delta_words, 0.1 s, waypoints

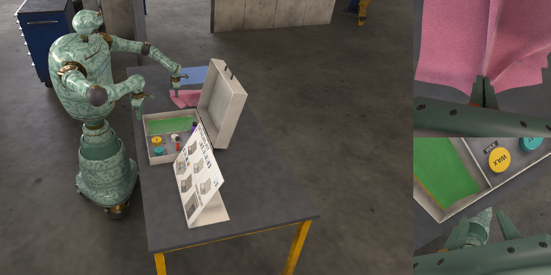R -365 990 1478, -1 100 0, -9 0 -100, 54. L -200 1129 1944, 1 100 0, 19 0 -98, 2. Base. Camera 1160, 1 61 79, 100 -1 0

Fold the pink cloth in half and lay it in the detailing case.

R away 1 ccw 1 open 1 L left 18 near 4 tipaway 0 close 2 B500501500
